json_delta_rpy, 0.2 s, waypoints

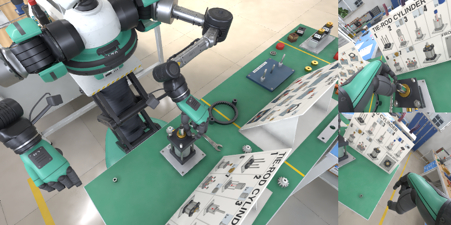R 416 -320 214, -2 0 -100, 100 8 -2, 21, tips 15 21 124, 15 72 125, 6 43 74, -10 40 66, -21 39 59. L 515 26 152, 6 -14 -99, -94 -34 -1, 2, tips 15 -35 125, 15 -61 126, 7 -43 74, -10 -40 66, -22 -39 59. Base. Camera 756 -223 733, -50 34 -80, 65 76 -8

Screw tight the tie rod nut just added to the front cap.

{"right": {"position": {"x": -0.4, "y": -0.1, "z": 0.4}, "thumb": {"thumb_x": 0.1, "thumb_y": 0.2, "thumb_z": 0.0}, "index": {"index_x": -0.1, "index_y": 0.0, "index_z": 0.0}, "middle": {"middle_x": -0.3, "middle_y": 0.1, "middle_z": -0.4}, "ring": {"ring_x": 0.0, "ring_y": 0.0, "ring_z": -0.2}, "little": {"little_x": 0.2, "little_y": 0.1, "little_z": 0.0}}, "left": {"position": {"x": 0.9, "y": 1.1, "z": -0.3}, "rotation": {"roll": 0.0, "pitch": 0.0, "yaw": -0.5}, "grip": 0.00, "thumb": {"thumb_x": 1.0, "thumb_y": -6.0, "thumb_z": -2.0}, "index": {"index_x": 2.0, "index_y": 10.0, "index_z": -3.0}, "middle": {"middle_x": -0.1, "middle_y": 0.0, "middle_z": -0.8}, "little": {"little_x": 0.2, "little_y": 0.1, "little_z": 0.1}}, "base": {"forward": 0.0, "left": 0.1, "turn_left": 0.0}}
